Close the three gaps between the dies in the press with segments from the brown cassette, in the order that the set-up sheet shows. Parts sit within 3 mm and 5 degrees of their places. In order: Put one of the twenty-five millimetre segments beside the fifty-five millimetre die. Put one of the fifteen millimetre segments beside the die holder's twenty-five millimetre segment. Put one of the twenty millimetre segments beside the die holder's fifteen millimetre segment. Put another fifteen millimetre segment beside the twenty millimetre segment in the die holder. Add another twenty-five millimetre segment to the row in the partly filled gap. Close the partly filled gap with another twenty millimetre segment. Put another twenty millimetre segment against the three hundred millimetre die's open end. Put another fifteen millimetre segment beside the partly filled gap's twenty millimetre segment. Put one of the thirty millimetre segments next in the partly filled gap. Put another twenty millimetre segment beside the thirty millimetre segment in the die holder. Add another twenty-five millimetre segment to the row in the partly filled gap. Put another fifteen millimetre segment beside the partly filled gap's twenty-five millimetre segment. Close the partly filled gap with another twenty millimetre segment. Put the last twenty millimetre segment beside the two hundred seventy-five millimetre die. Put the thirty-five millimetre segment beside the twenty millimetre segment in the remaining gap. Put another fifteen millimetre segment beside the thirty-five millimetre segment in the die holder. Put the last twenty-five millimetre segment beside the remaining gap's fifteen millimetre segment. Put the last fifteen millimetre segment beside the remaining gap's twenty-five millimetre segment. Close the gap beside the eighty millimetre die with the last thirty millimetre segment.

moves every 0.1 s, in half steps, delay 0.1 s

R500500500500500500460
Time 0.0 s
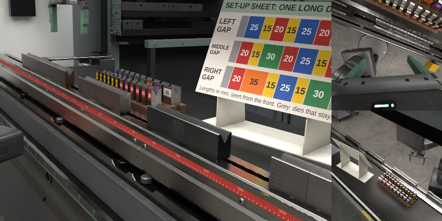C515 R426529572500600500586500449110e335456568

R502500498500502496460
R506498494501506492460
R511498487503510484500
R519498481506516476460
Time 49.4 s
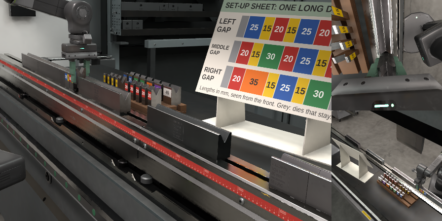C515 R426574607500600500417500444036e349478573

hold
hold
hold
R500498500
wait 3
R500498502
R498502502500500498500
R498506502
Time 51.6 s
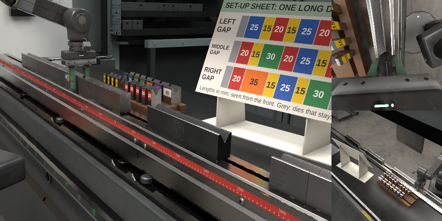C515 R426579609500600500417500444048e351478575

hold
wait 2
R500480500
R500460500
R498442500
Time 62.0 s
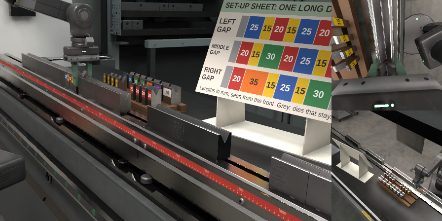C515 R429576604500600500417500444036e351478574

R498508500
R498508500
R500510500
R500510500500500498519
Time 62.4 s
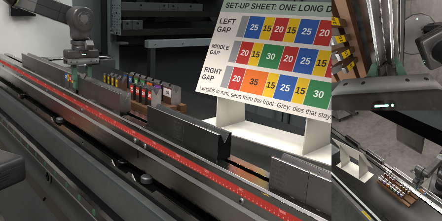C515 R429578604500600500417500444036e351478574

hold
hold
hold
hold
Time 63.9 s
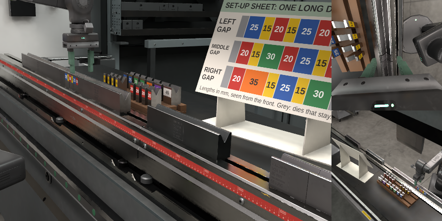C515 R429563604501600500417501444055e346478571

hold
R500498500
hold
hold
hold
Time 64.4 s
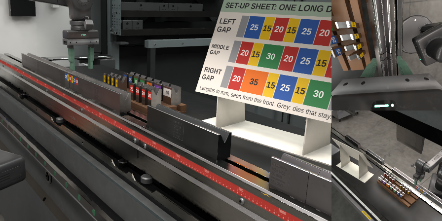C515 R429562603501600500417500444055e346478571

B498495500
B493486500
B488476500
R502500496 B484468501
B480460501
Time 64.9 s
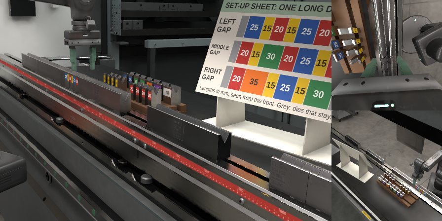C515 R432562599501600499417500444055e349478566

B476452501
B474447501
B472443501
B471441501
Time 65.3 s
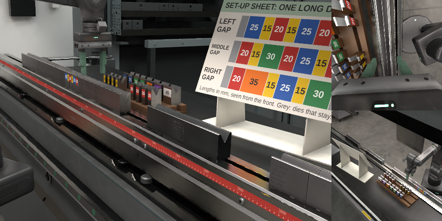C515 R444562580501600500417500444055e361478547

B470439501
B470440501
B472443501
B474447501
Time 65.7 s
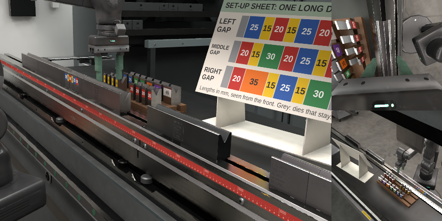C515 R462562553501600500417500444055e381478518

B477453501
B480460501
B484468500
R496500502500500500500 B488476500
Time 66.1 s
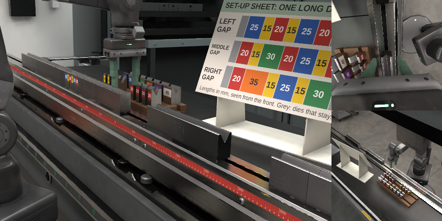C515 R473562537501600500418500443055e390478504

B493486500
hold
R498498504
hold
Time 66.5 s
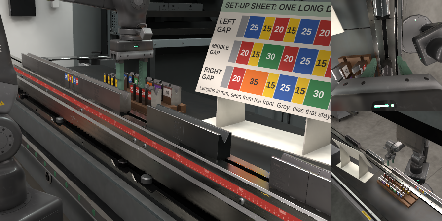C515 R477562531500600500417500444055e394478497

hold
hold
hold
R499500514
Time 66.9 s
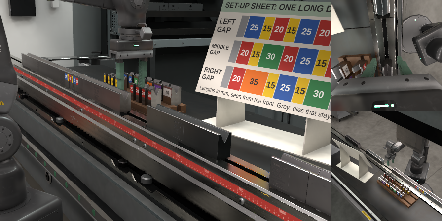C515 R477562531500600500418500443055e394478498

R500500528
R501500548
R501500566
R502500582
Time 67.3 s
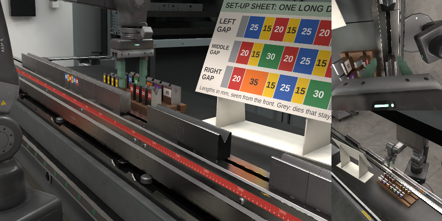C515 R477562539501600500417500444055e396478499

R502500590
R505500594
R502500592502502500500
R502500582
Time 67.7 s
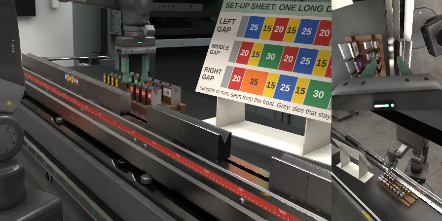C515 R478562558501600499417500444055e403479507

R501498570
R502498554
R500498536
R500500522
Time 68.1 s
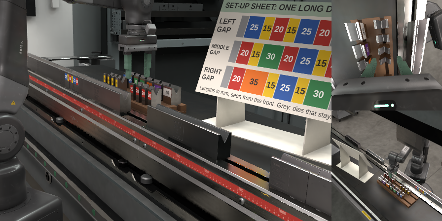C515 R479562572501600500417500444055e408480515

R499498512
hold
hold
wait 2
R496512500
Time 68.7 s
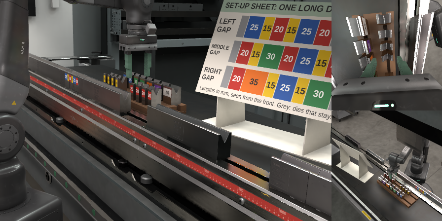C515 R479562575501600500417501444055e409481517

R494528502
R494546502
R496556500
R498556500
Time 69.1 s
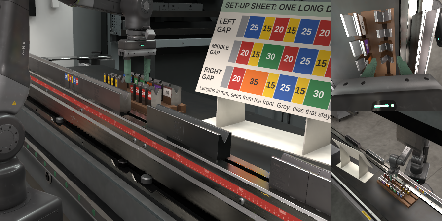C515 R478568575501600500417501444055e410481518

R500546500500500500500
R500530498
R498516498
R498506498
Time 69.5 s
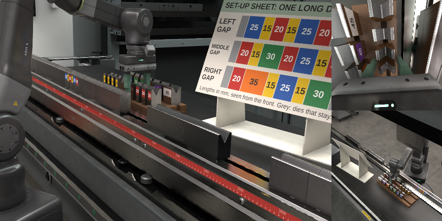C515 R478578575500600500417500444055e412482521

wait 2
R498498498500500500460
R498498500500500500460
R498498500500500500460
hold
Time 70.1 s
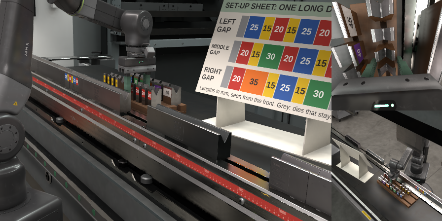C515 R478579575500600500417500444055e413482521

hold
R500500498500500500464
R500498498
R500488498
R498472498
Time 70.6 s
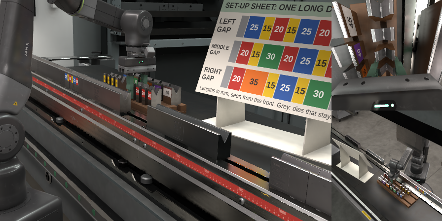C515 R478578575500600500417500444036e412482521

R498452500
R498434500
R500428498
R500430498
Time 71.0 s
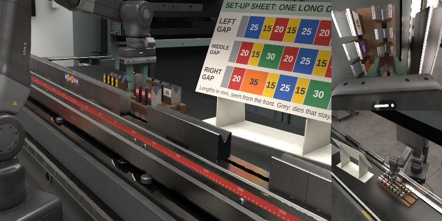C515 R478570575500600500417500444036e411481519

R498446498
R498466500
R498482500
hold
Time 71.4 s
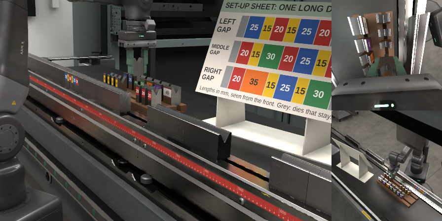C515 R478558575500600500417500444036e409481517

hold
hold
R499498486
R500498468
R500496448
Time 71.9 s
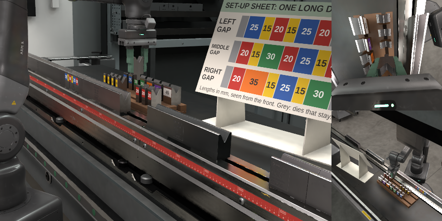C515 R478558574500600500417500444036e408480515

R501496430
R500496414
R501498406
R501498404
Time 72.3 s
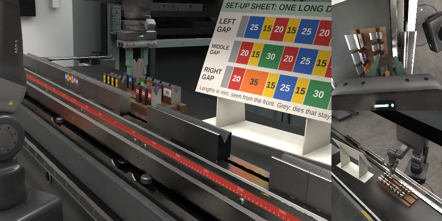C515 R478558560500600500417500444036e404479508

R501498404
R500496412
R499496426
R500498446
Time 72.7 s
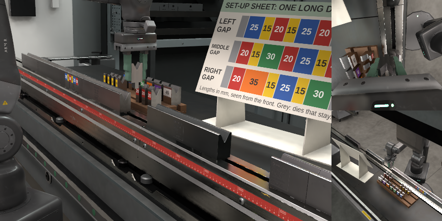C515 R479558538500600501417500444036e396478499

R501498462
R500498476
R499496486
hold
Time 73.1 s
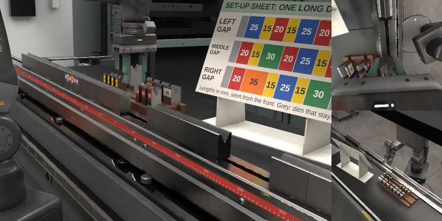C515 R479558531500600500417500444036e395478498

hold
R498498500
hold
R498500500
R493504509
R485514517
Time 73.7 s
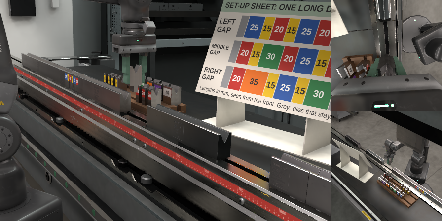C515 R478558531500600500417500444036e394478498

R481530519
R481546519
R485552515
R491550509
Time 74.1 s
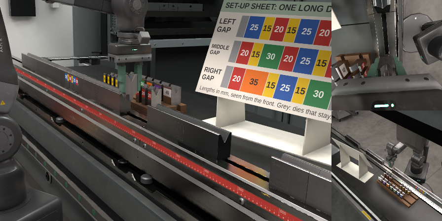C515 R475568535500600500417500444036e395478499

R496536502
R498522500
R498508500
hold
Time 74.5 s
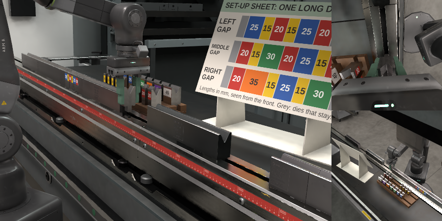C515 R474574535500600500417500444036e397478500

hold
R498498500
R498502500
R498506502
R498508502
R496508502
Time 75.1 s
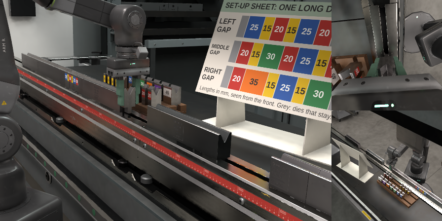C515 R474575535500600500417500444036e398478500

R496508504
R496508504
R496508502
R496508502
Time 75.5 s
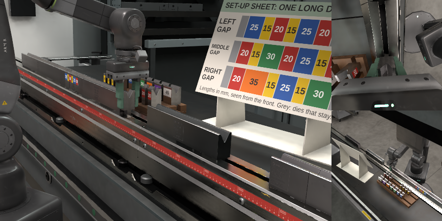C515 R474577536500600500417500444036e398478501

R498508504
R498508502
R498506500500500500519
hold
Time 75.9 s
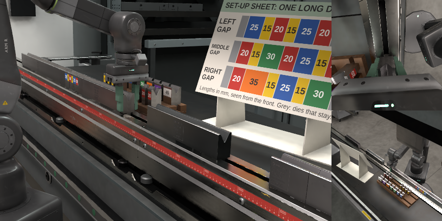C515 R473579537500600500417500444036e399478502

hold
hold
hold
hold
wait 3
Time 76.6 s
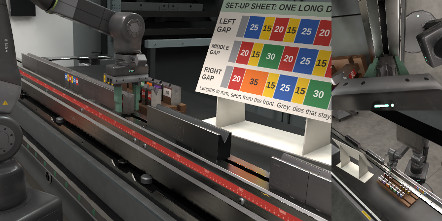C515 R473579537500600500417500444054e399478502

hold
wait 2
R500482500
R500460500
R498442500
